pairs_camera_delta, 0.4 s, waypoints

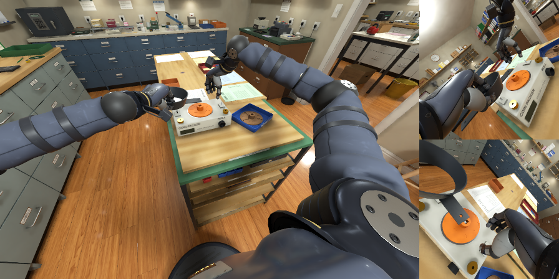R 18 -212 643, 0 69 72, -60 -58 56, 44, tips 15 18 124, 21 76 126, 4 77 126, -13 77 122, -27 78 109. L -150 -129 531, 8 20 98, -28 94 -17, 0, tips 17 -41 123, 21 -53 125, 5 -48 122, -13 -49 122, -26 -51 109. Base. Head -28 46. Camera 1286, 0 -69 -72

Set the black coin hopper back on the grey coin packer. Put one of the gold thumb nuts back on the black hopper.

R: position x=+62 y=-16 z=+7 rotation rx=+0.0 ry=-3.6 rz=-3.7 thumb thumb_x=+0 thumb_y=+0 thumb_z=+0 index index_x=+0 index_y=+1 index_z=+0 middle middle_x=+0 middle_y=+1 middle_z=+0 ring ring_x=+0 ring_y=+0 ring_z=+0 little little_x=+0 little_y=+0 little_z=+0 | L: position x=+88 y=-22 z=+42 rotation rx=+1.5 ry=+0.8 rz=-2.5 thumb thumb_x=-3 thumb_y=-38 thumb_z=-23 index index_x=-3 index_y=+27 index_z=-16 middle middle_x=+0 middle_y=+16 middle_z=-12 ring ring_x=+0 ring_y=+0 ring_z=+0 little little_x=+0 little_y=+2 little_z=-1 | base forward=+0 left=+0 turn_left=+0.0
